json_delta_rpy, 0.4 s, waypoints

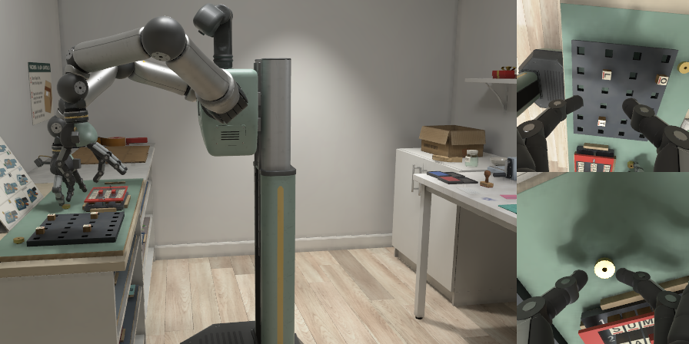R 576 26 50, 0 -1 -100, -25 -97 1, 31, tips 0 -26 145, 23 100 132, 0 22 146, -23 99 133. L 458 350 180, -6 1 -100, 100 1 -6, 43, tips 0 31 145, 23 -103 129, 0 -30 146, -23 -102 129. Base. Camera 216 1772 454, -15 -97 -19, -99 16 0

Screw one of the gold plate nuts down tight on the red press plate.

{"right": {"position": {"x": -1.2, "y": -2.2, "z": -18.1}, "grip": 0.29, "thumb": {"thumb_x": 0.0, "thumb_y": -1.8, "thumb_z": 0.1}, "index": {"index_x": 0.0, "index_y": 4.0, "index_z": -4.1}, "middle": {"middle_x": 0.0, "middle_y": 3.9, "middle_z": 1.2}, "ring": {"ring_x": 0.0, "ring_y": 3.0, "ring_z": -3.2}}, "left": {"position": {"x": -0.1, "y": 0.1, "z": 0.0}, "rotation": {"roll": 0.1, "pitch": 0.0, "yaw": 0.0}, "grip": 0.35, "thumb": {"thumb_x": 0.0, "thumb_y": -0.2, "thumb_z": -0.1}, "index": {"index_x": 0.0, "index_y": -0.2, "index_z": 0.1}, "middle": {"middle_x": 0.0, "middle_y": -0.2, "middle_z": 0.0}, "ring": {"ring_x": 0.0, "ring_y": -0.1, "ring_z": -0.1}}, "base": {"forward": 0.1, "left": -0.1, "turn_left": 0.0}}
